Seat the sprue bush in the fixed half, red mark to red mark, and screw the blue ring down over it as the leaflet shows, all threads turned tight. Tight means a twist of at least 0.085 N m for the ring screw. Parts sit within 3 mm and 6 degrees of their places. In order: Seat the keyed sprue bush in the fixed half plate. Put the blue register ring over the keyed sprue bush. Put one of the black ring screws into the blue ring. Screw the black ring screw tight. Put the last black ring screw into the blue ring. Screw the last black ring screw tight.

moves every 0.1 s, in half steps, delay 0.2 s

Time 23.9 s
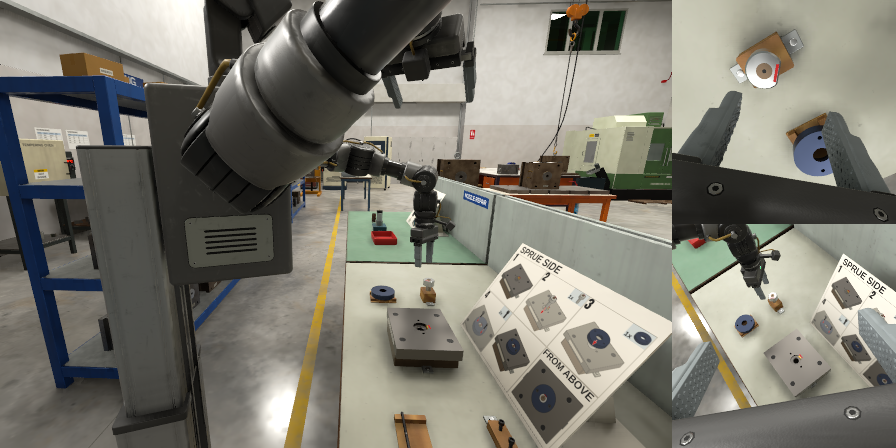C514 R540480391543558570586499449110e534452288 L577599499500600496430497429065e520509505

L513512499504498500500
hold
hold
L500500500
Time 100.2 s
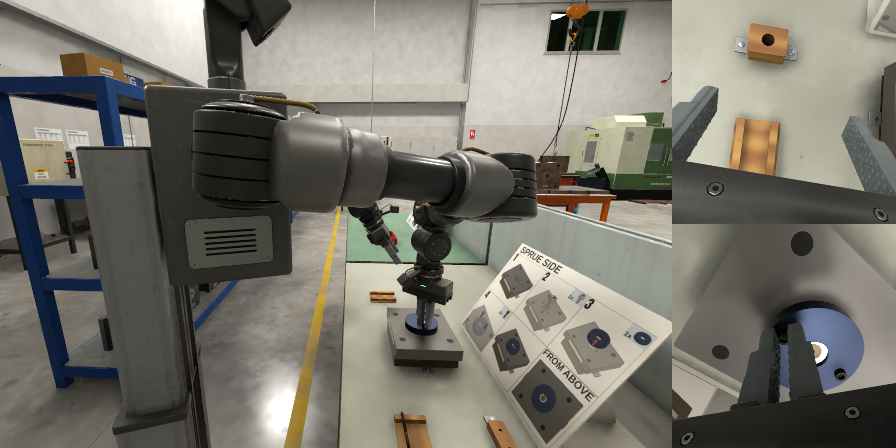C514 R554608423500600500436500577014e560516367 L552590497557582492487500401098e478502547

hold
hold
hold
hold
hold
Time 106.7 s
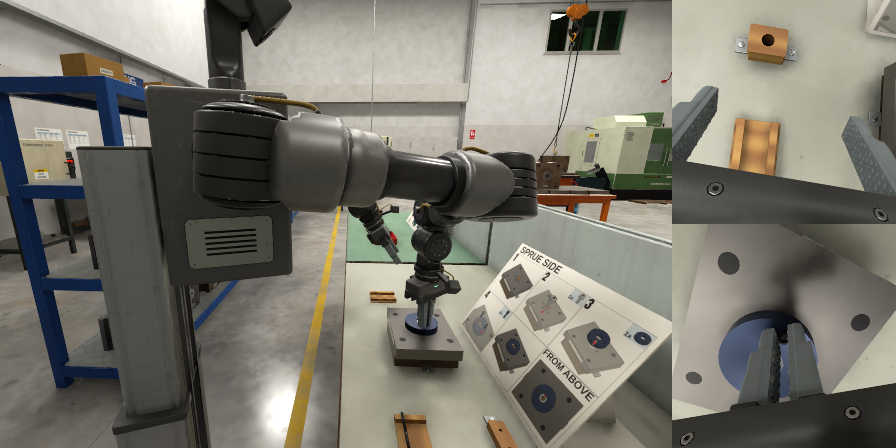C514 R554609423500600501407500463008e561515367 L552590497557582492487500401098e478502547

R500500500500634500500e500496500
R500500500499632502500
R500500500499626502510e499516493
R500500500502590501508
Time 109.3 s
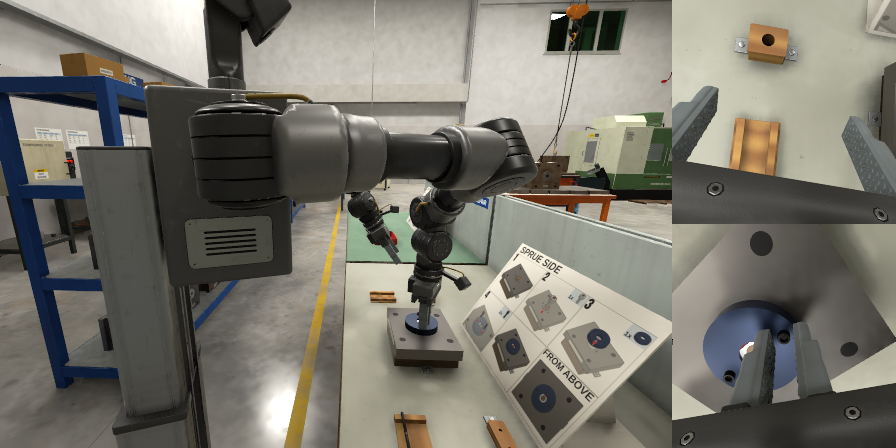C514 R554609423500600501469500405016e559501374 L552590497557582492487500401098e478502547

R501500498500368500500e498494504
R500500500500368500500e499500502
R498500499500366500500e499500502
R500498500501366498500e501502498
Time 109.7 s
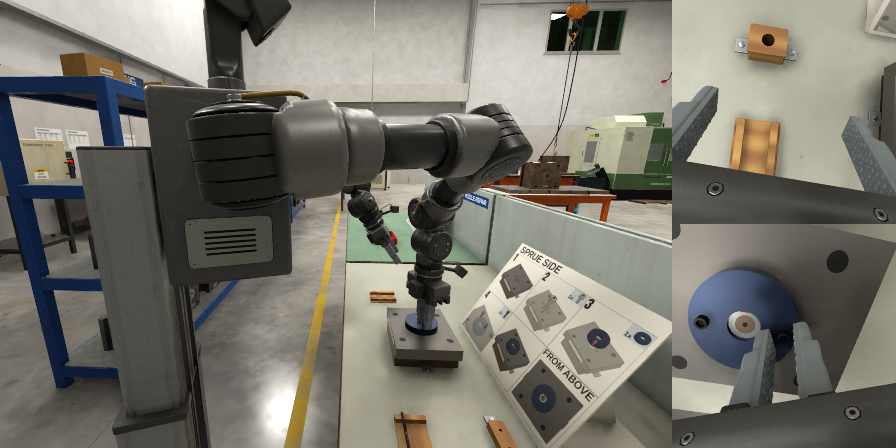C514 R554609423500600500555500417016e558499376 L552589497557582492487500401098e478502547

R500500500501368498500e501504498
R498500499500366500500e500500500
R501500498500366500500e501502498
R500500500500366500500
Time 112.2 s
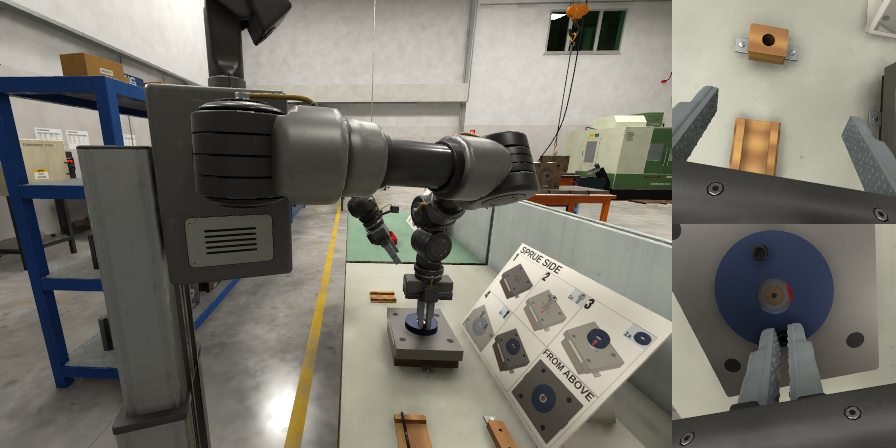C514 R554609423500600501595500470008e560510369 L552590497557582492487499401098e478501547

R498500499499632502500e500530491
R498500499500634500500e501510494
R498500499502634501500e502500496
R498500499502632501500e502496496
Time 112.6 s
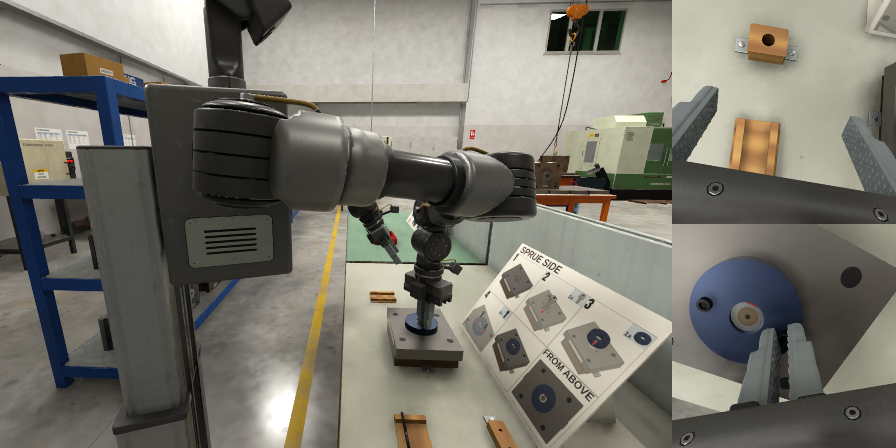C514 R554609423500600500536500407008e560516368 L552590497557582492487499401098e478502547

R498500499501632503500e501498498
R498500499499632502500e499502502
R498500499499634502500e499502502
R498500499499634502500e500502500
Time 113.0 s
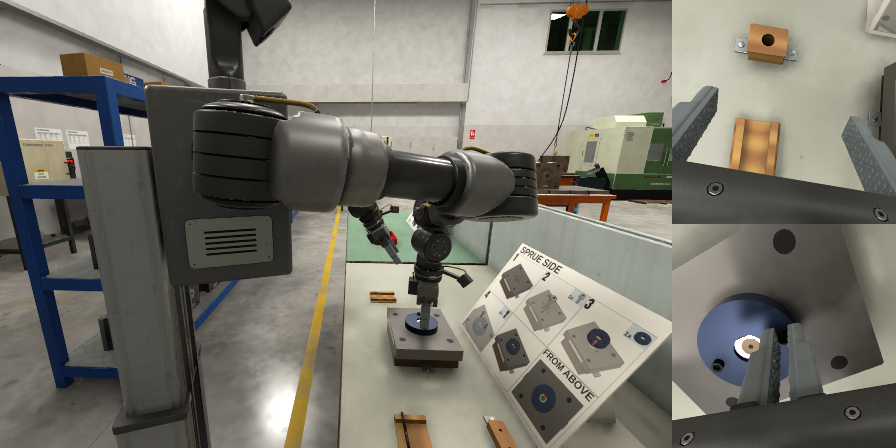C514 R554609423500600501450501413008e561515367 L552589497557582492487499401098e478502547

R498500499499636502500e500496500
R498500499499632502500e500502500
R500500500500634500500e500500500
R500500500500634500500e500502500
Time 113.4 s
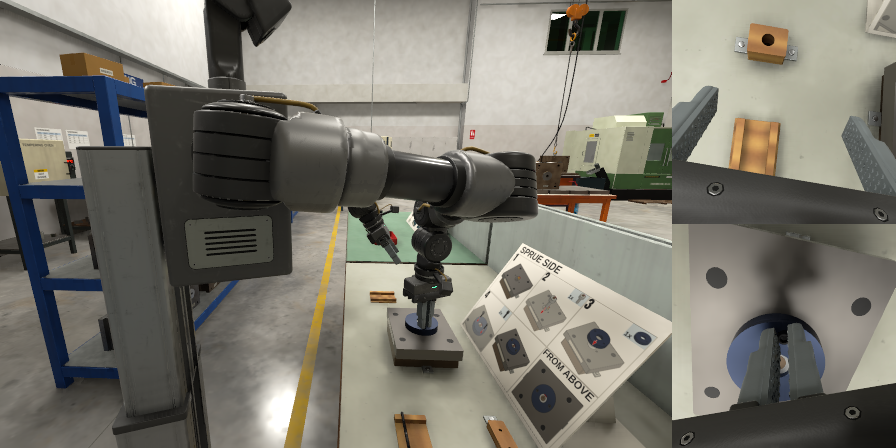C514 R554609423500600500401500485008e560515368 L552589497557582492487500401098e478502547

R500500500499634502500e499500502
R500500500499626502510
R500500500500590500508e499512497
R500500500502546501500
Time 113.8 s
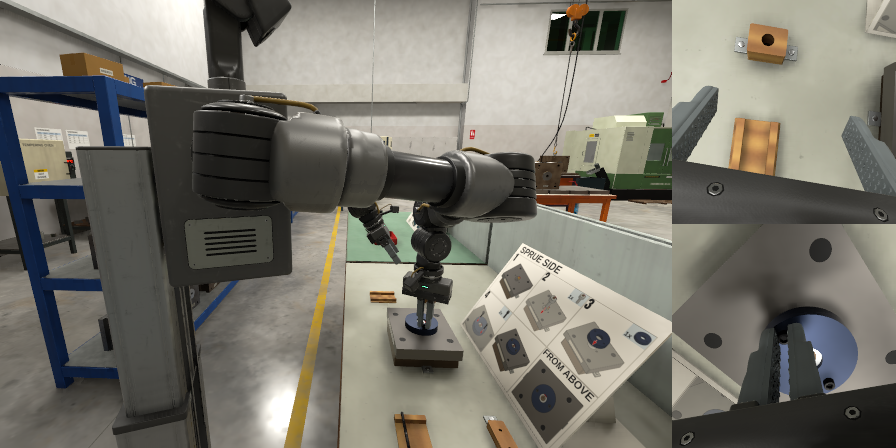C514 R554609423500600500426500567008e560516368 L552589497557582492487500401098e478502547

R500500500502516501500
hold
hold
hold
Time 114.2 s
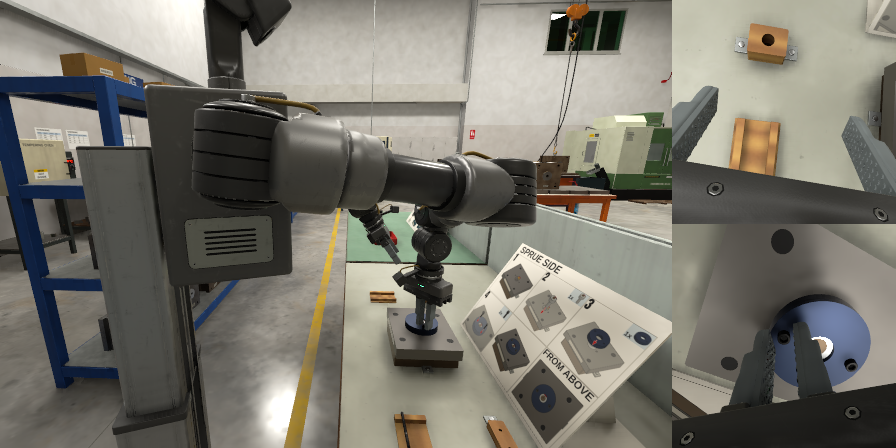C514 R554609423500600501442499581016e560517367 L552589497557582492487500401098e478502547

hold
R501500498500454500500
R501500498500408500500e501472507
R498498499501378498500
R497498501501378498500
R497500501500376500500
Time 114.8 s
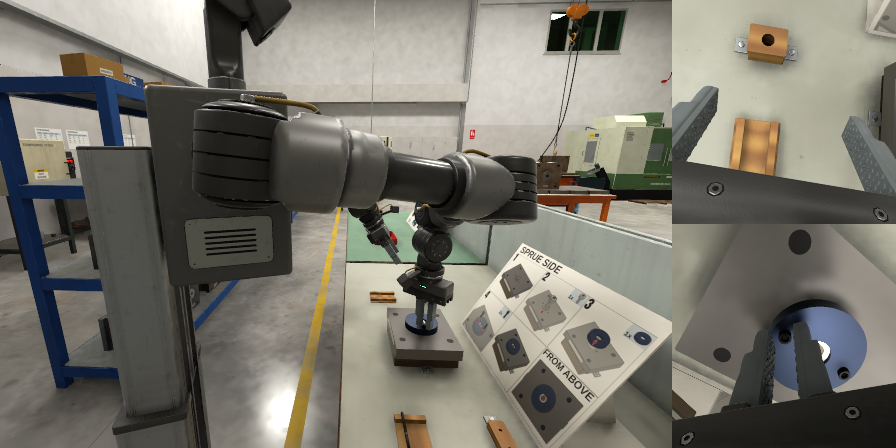C514 R554609423499600501416499554016e561513368 L552589497557582492487500401098e478502547

R501500498500376500500e498470514
R501500498500378500500
R500498500501378498500
R499500502501378498500e495464522
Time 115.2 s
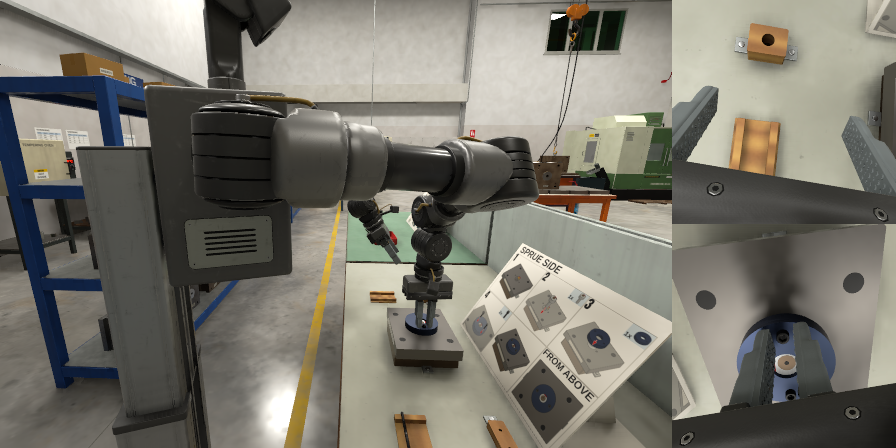C514 R554609423499600500404500473016e560508370 L552589497557582492487500401098e478502547

R500498500501376498500
R500498500500376500500
R500498500500376500500
R501500498500376500500e496484509
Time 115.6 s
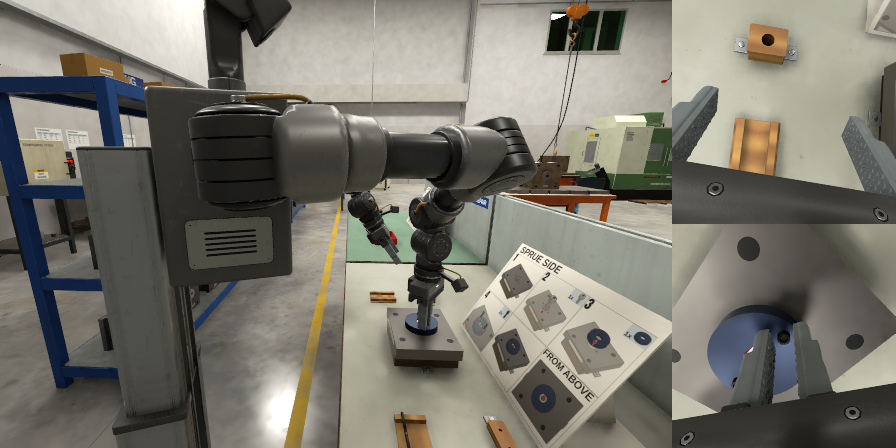C514 R554609423500600500454500411016e559501374 L552590497557582492487500401098e478502547

R501500498501376498500e499494502
R498500499500378500500e499500502
R498500499500376500500e500502500
R500500500500378500500e499498502
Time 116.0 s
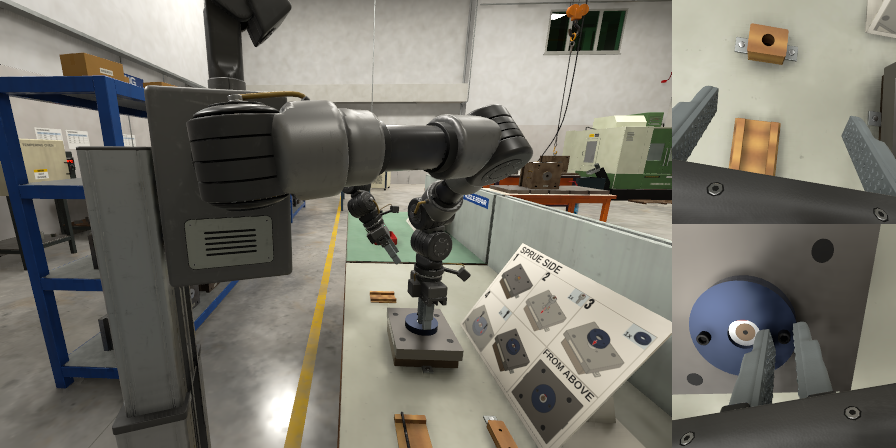C514 R554609423500600500535500406016e558499376 L552589497557582492487500401098e478502547

R500500500503378499500e502498496
R500500500501376498500e500500500
R500500500500376500500e499498502
R500500500500376500500e499500502
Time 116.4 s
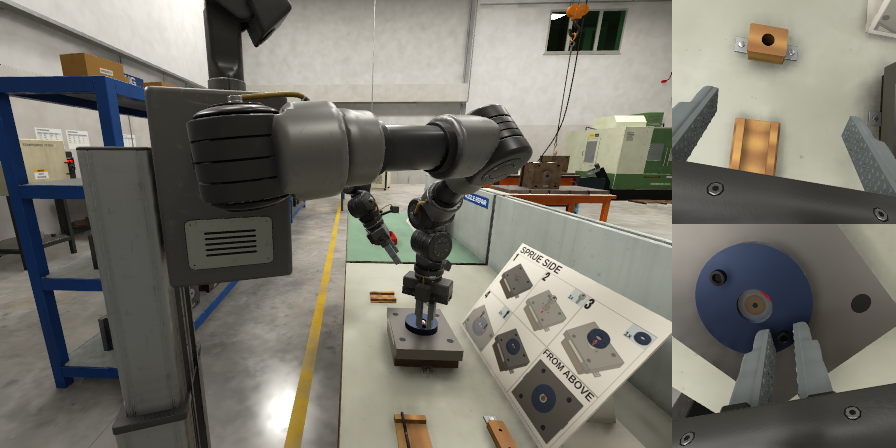C514 R554609423500600501592500462016e558499375 L552590497557582492487499401098e478502547

R501500498500378500500e500498500
R500498500500378500500e504500495
R498500499500376500500e500504500
R500500500500378500500
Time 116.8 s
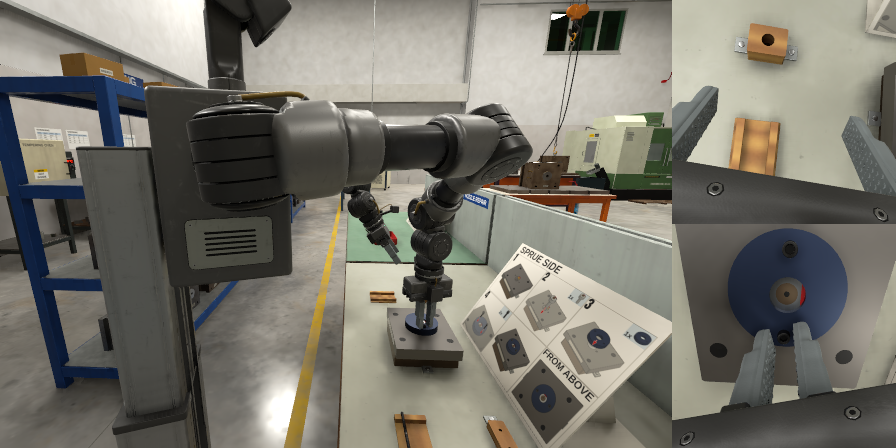C514 R554609423500600500590500543016e558499376 L552589497557582492487500401098e478502547

R501502498501384498484e497484507
R500498500501416498500
R498498499500454500500
hold
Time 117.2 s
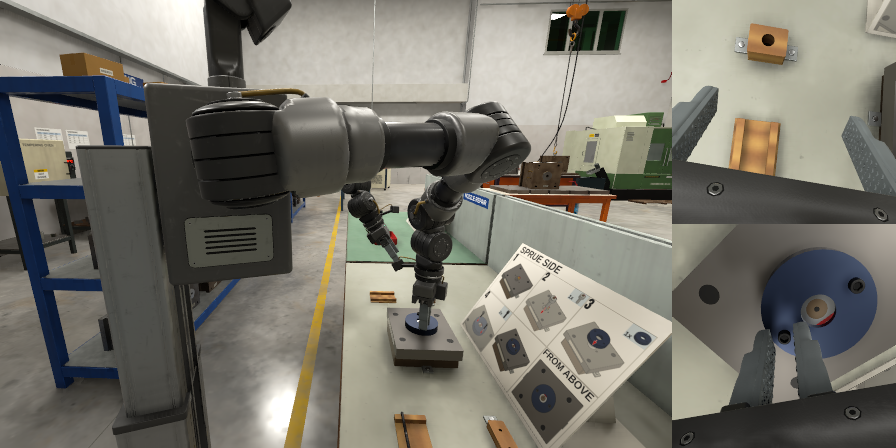C514 R554609423500600501533499594010e557497377 L552589497557582492487500401098e478501547

hold
hold
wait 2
R498498499500546500500
R498500499500590500500
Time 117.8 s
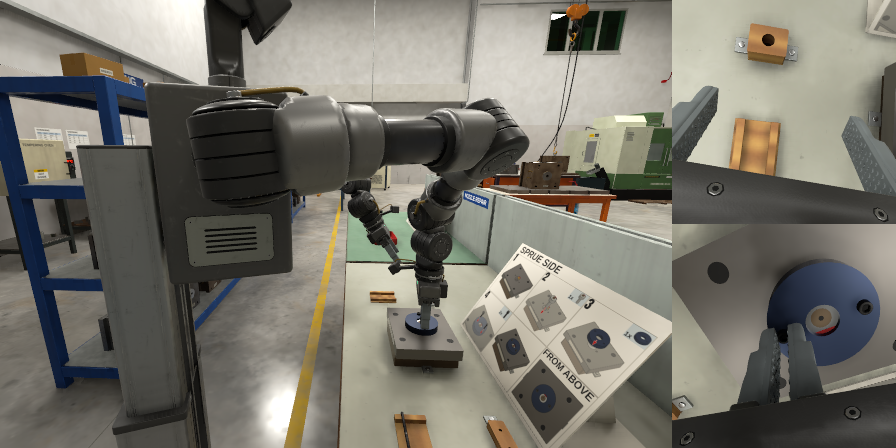C514 R554609423500600500521500598008e557496377 L552590497557582492487500401098e478501547

R498500499502620501500
R498500499501622503500
R498500499501624503500
R498498499500622500500
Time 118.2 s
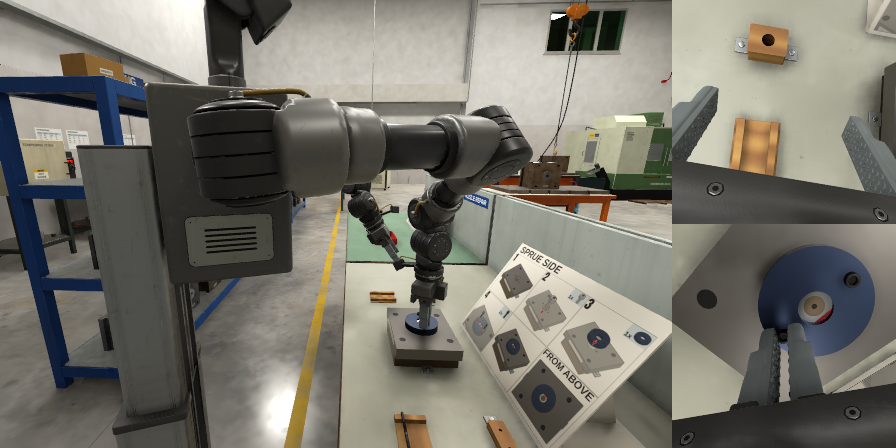C514 R554609423500600500571500570008e559502374 L552590497557582492487499401098e478501547

R500500500500622500500
R500500500500622500500
R500500500500622500500
R500498500500622500500e502526490
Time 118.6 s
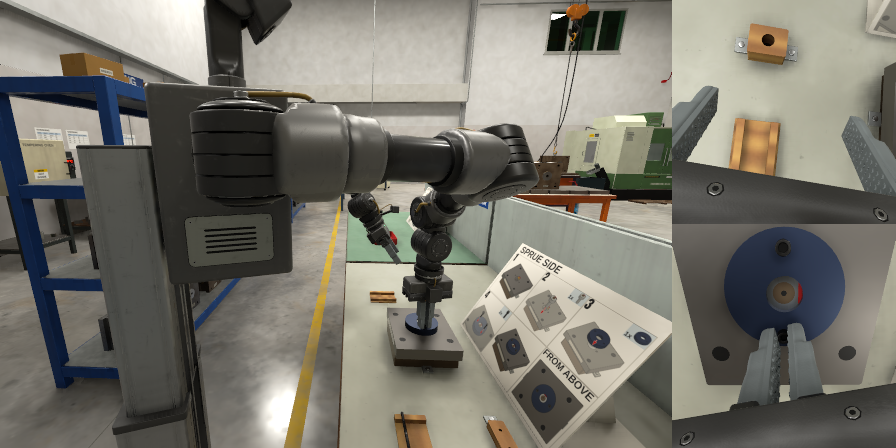C514 R554609423500600500600500496008e560509370 L552589497557582492487499401098e478501547

R500500500501622503500
R500500500502622501500
R500498500500622500500e500522491
R500498500500622500500e499508497
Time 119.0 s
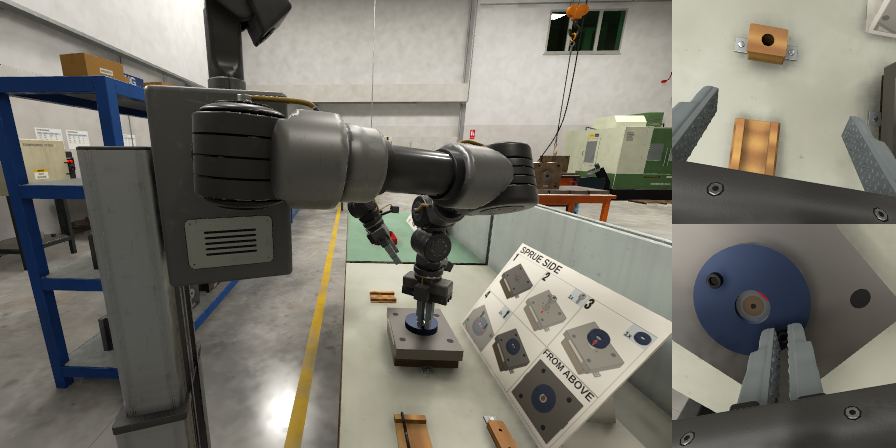C514 R554609423500600500565501424008e561514368 L552590497557582492487499401098e478502547

R500500500499620502500e499500502
R501500498499620502500e501496498
R501500498500620500500e501500498
R501498498500622500500e501500498
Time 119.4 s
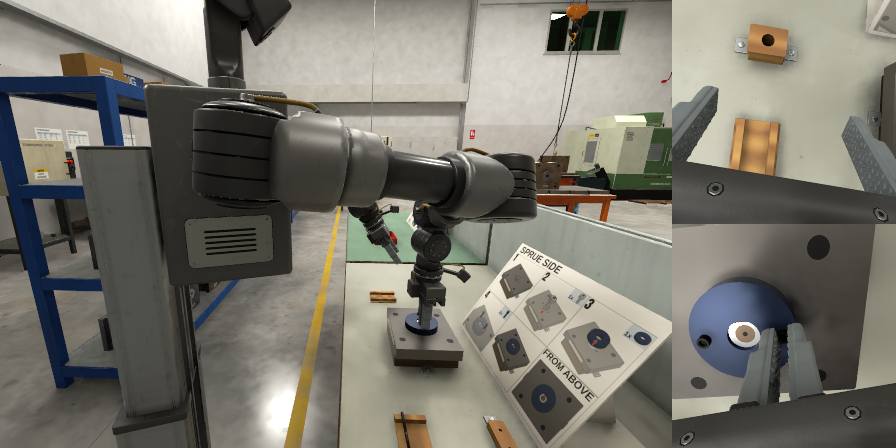C514 R554609423500600500489500401008e560515368 L552589497557582492487500401098e478502547

R501498498500622500500e500500500
R501500498499622502500e500498500
R501498498499622502500e500500500
R501498498500614500500e500496504
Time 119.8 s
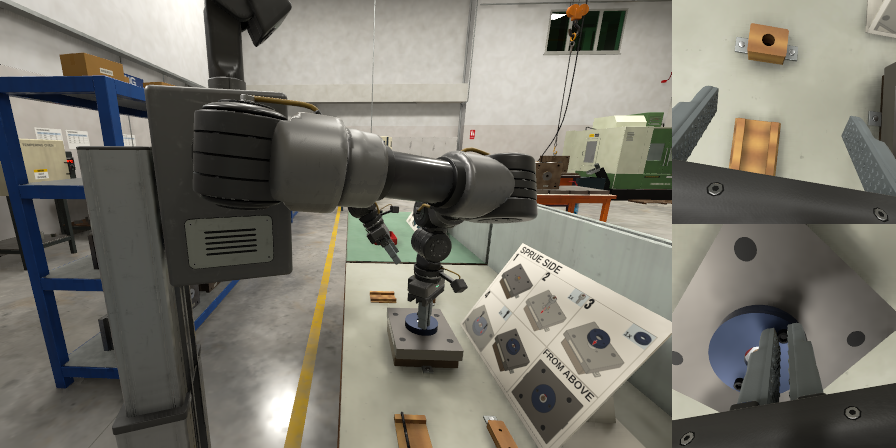C514 R554609423500600501420500440008e560516367 L552589497557582492487499401098e478502547

R501498498498576499500
R499498497500532500500
hold
R500498500500500500500
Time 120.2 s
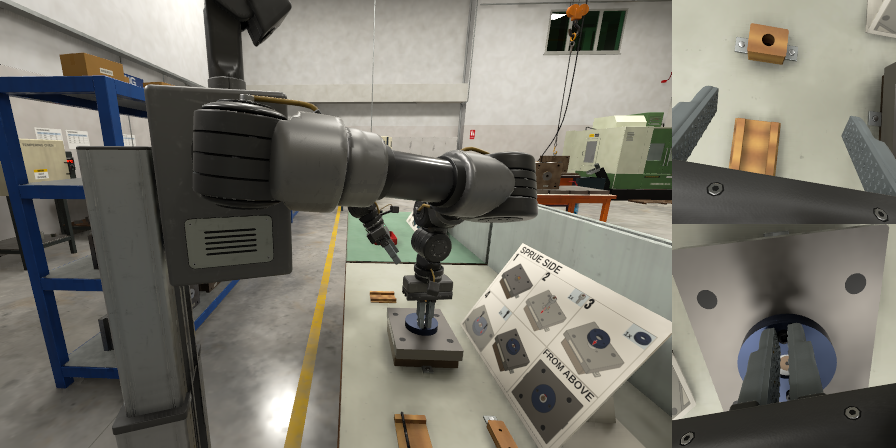C514 R554609423500600500400500499008e560515368 L552590497557582492487500401098e478502547

hold
hold
hold
hold
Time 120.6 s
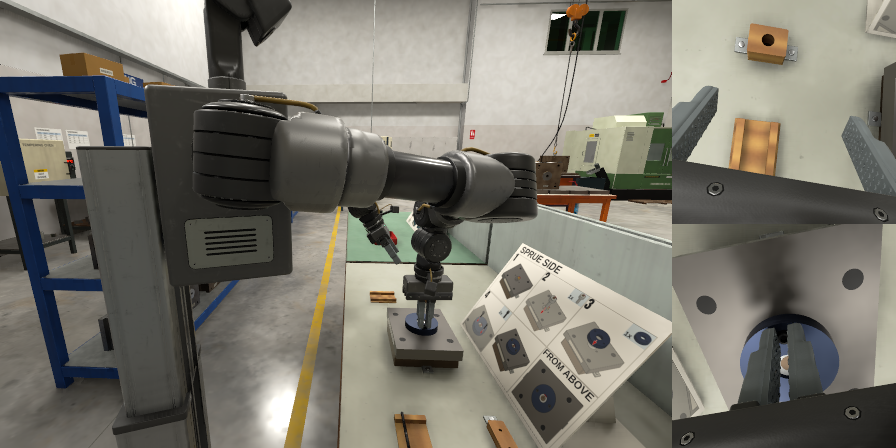C514 R554609423500600501400500500008e560516368 L552589497557582492487500401098e478502547

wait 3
R500498500500516500500
R500498500500532500500
R500498500500544500500e500498500
R500498500500544500500e500486504
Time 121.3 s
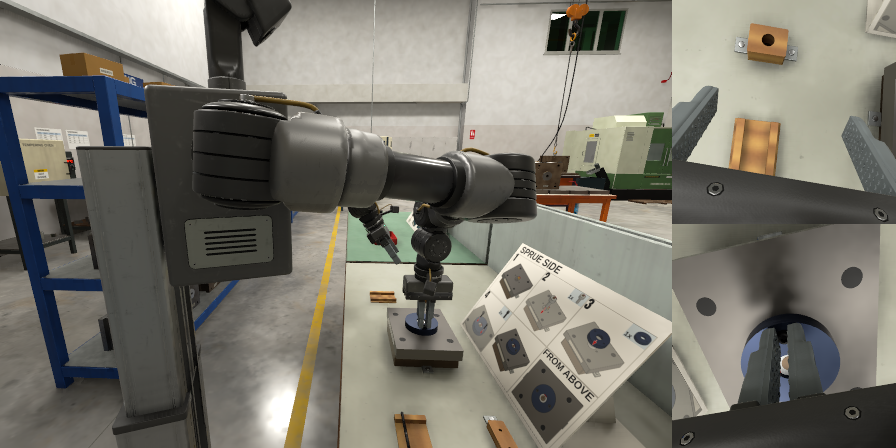C514 R554609423500600500400500510008e560516367 L552589497557582492487500401098e478502547

R500498500500544500500
R500498500500542500500
R500498500502542501500
R500498500502542501500
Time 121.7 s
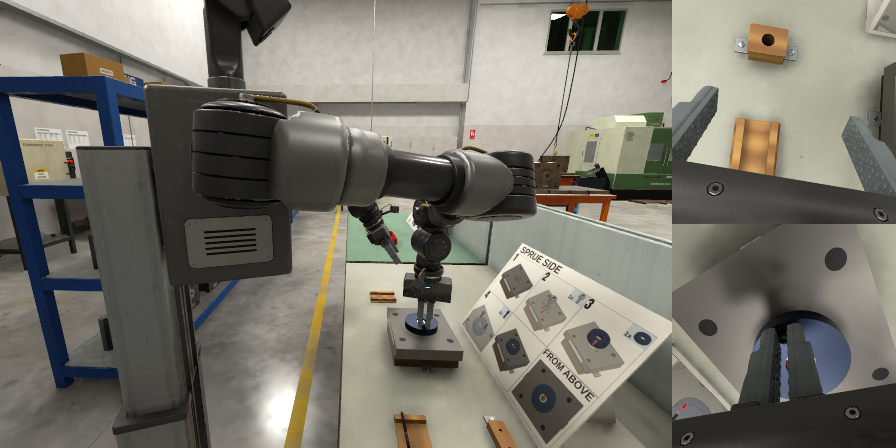C514 R554609423500600500408500538008e560515368 L552590497557582492487500401098e478502547

R500498500500534500500e500500500
R498500499500486500500
hold
hold
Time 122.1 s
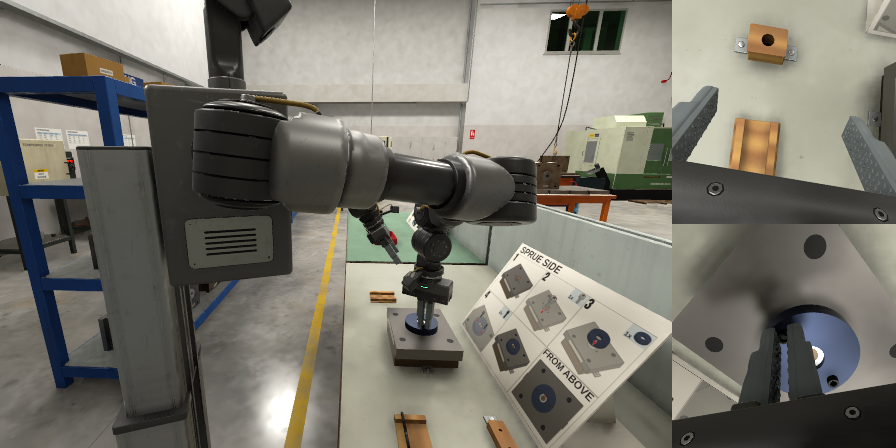C514 R554609423500600501415500553008e560516367 L552589497557582492487500401098e478502547

hold
hold
R498500499500524500500
R498500499500548500510e500498500
R500500500499548502500
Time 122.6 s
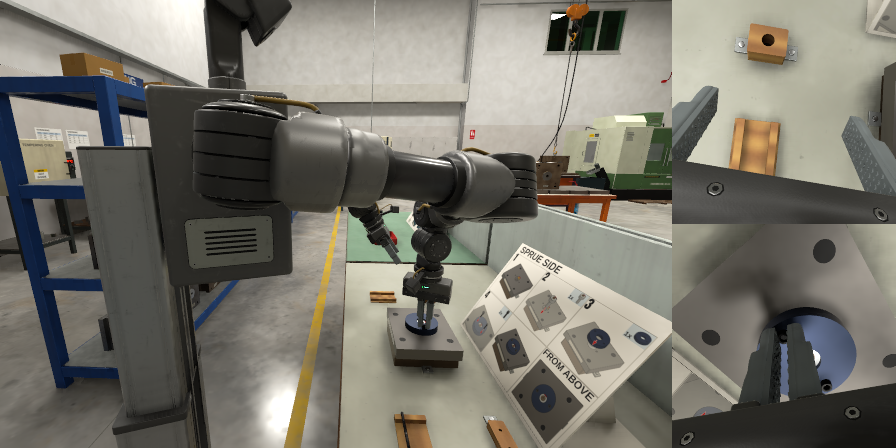C514 R554609423500600501411500546008e560516367 L552589497557582492487500401098e478502547

R500500500499530502500
hold
hold
hold
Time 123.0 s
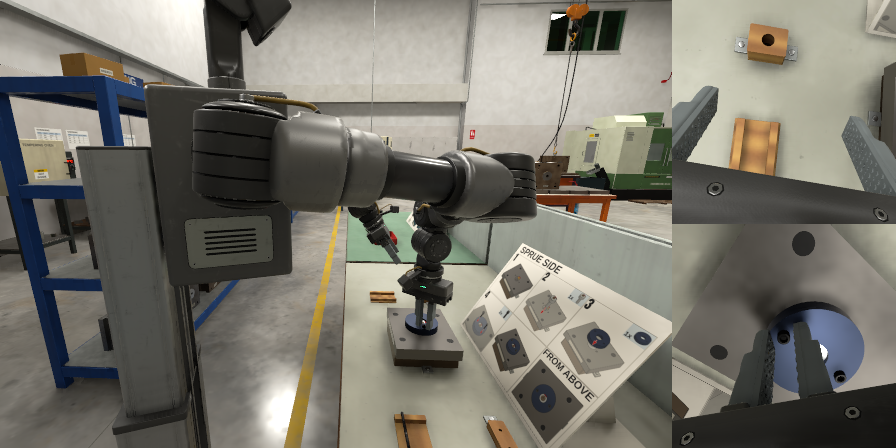C514 R554609423500600500427500568018e560516368 L552589497557582492487500401098e478502547

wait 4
R498500499
hold
hold
hold
R500492500500500500540
R501482498500500500540
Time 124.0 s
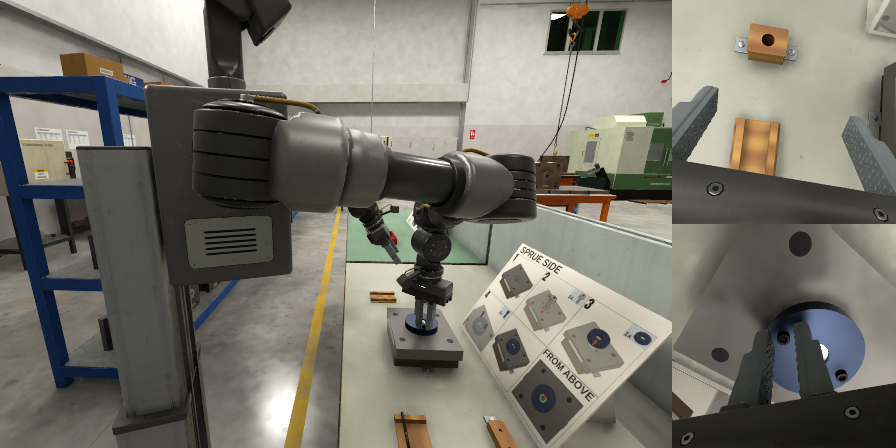C514 R554609423500600500427500568018e560516368 L552589497557582492487500401098e478502547

R503466493501498498537
R508454486501492494500e509458484
R518452473500478485500e511436481
R527458459500462474500e511430474
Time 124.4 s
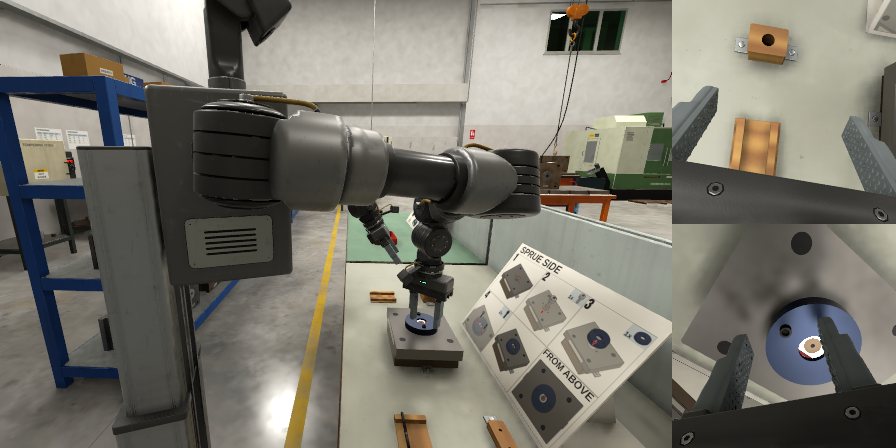C514 R555604422501600501426500567060e561512366 L552589497557582492487499401098e478502547

R533466449502452466500e512442462
R538468442503450464500e513456445
R540470439503448464500e513464436
R539470441503448464500
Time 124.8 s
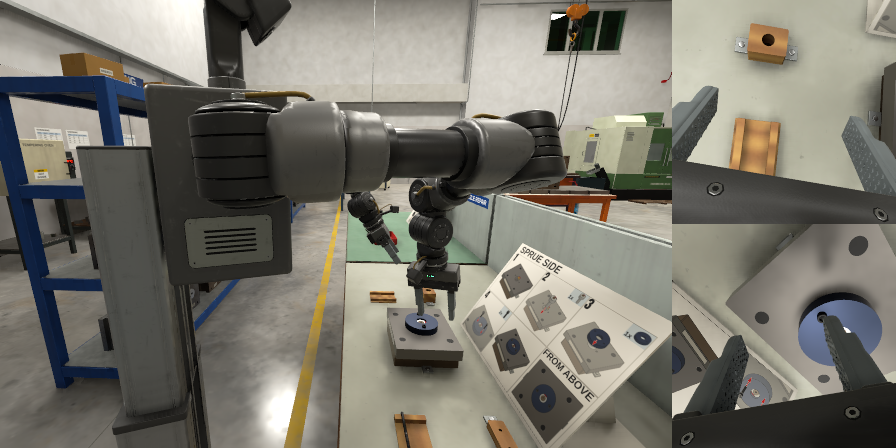C514 R561596413521598505411517543060e564500359 L552589497557582492487499401098e478501547

R537468444503448464500e510484417
R535468450504452467500e510496413
R530474456502458470500
R523480462502466475500
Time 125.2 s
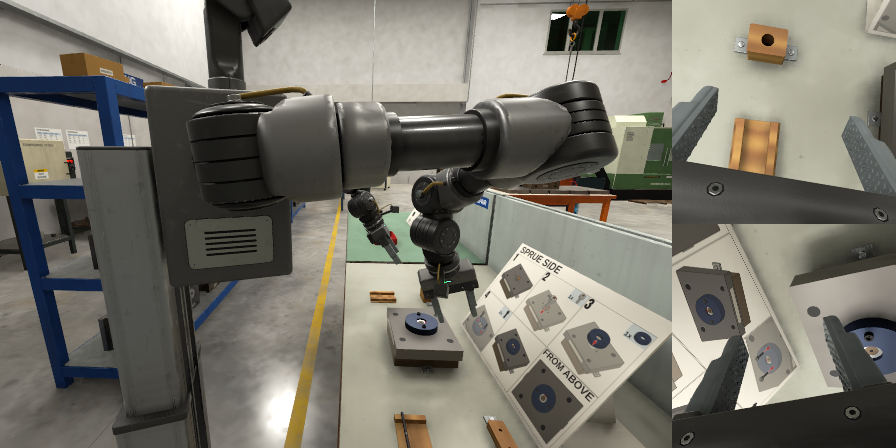C514 R568590402539590518408538512060e566496343 L552589497557582492487499401098e478502547

R516484474501476483500
R510490482500486489500
R505496493
R503500499501498498500
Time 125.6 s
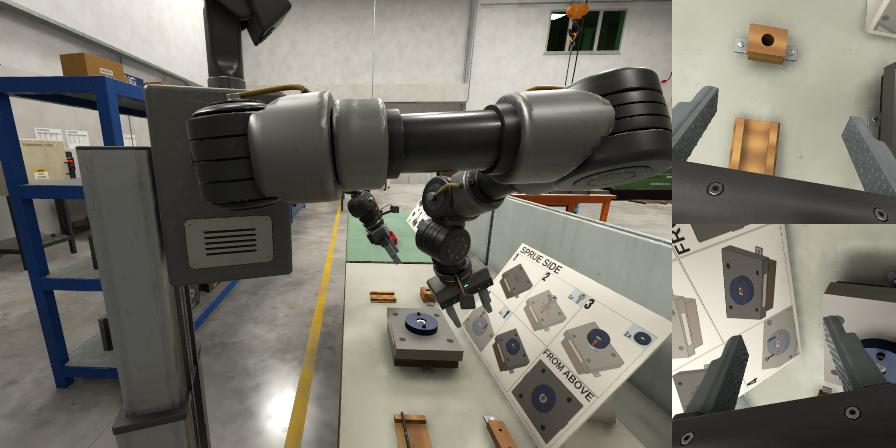C514 R572587396547584526413549496060e566497331 L552589497557582492487500401098e478502547

hold
hold
hold
hold
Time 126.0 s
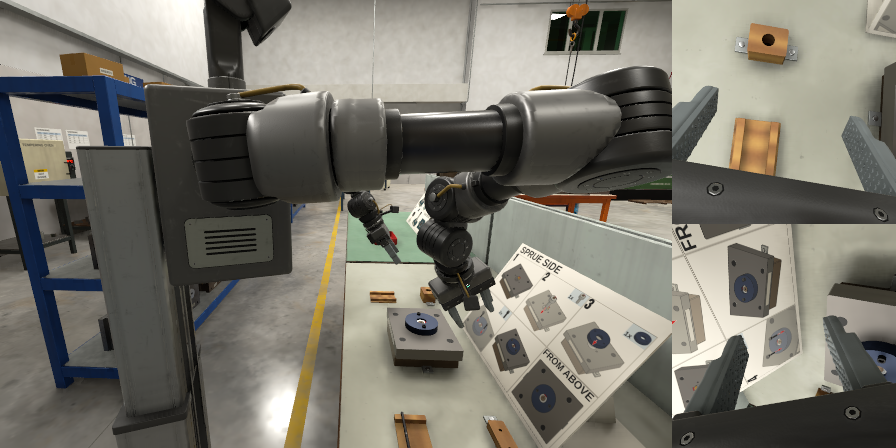C514 R572587396547584527414550495060e566497330 L552589497557582492487499401098e478502547

hold
hold
hold
hold
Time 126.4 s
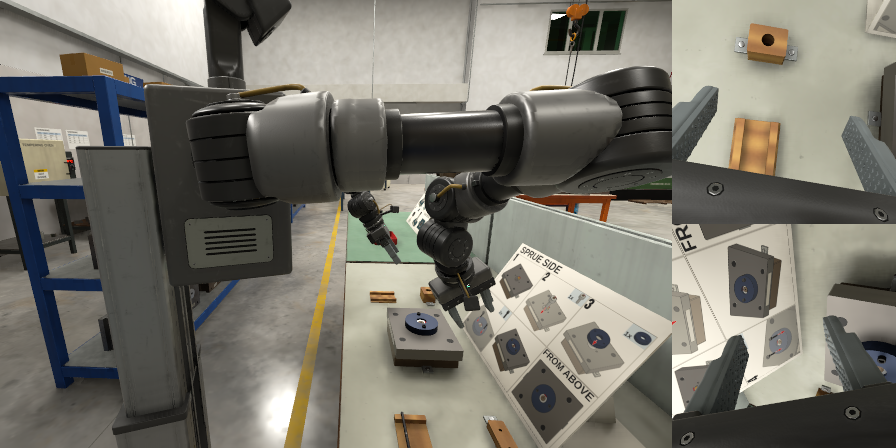C514 R572587396547584527414550496060e566497330 L552589497557582492487500401098e478502547

hold
hold
hold
hold
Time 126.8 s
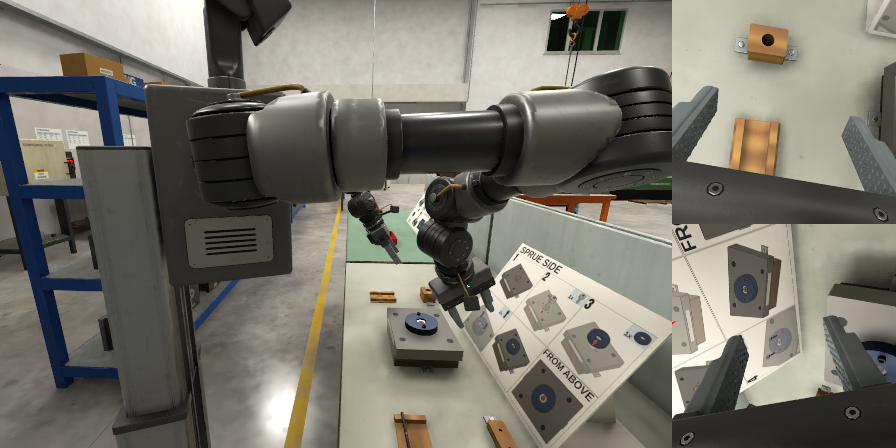C514 R572587396547584527414550496060e566497330 L552589497557582492487500401098e478502547

done
